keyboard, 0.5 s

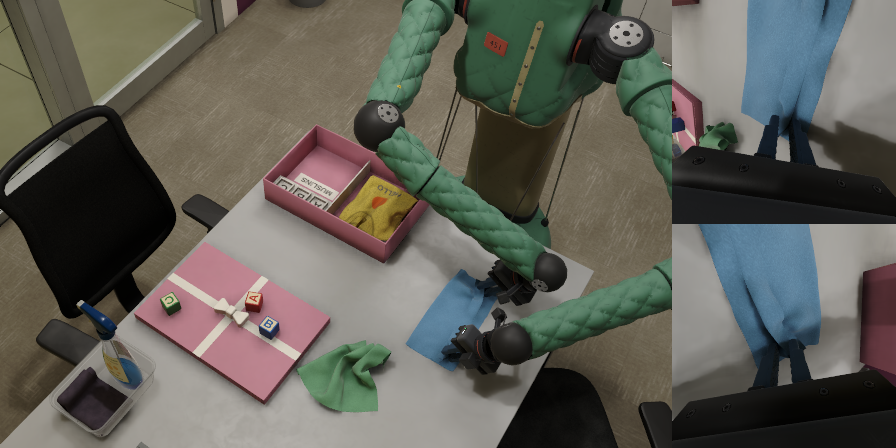R 385 1543 999, -48 82 32, -68 -58 45, 16. L 280 1542 819, -48 82 32, 68 58 -46, 16. Base. Camera 2324, 1 79 61, 100 -1 0

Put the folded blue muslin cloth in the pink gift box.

R> d4 r13 s3 z5 L> d4 r14 s3 z5
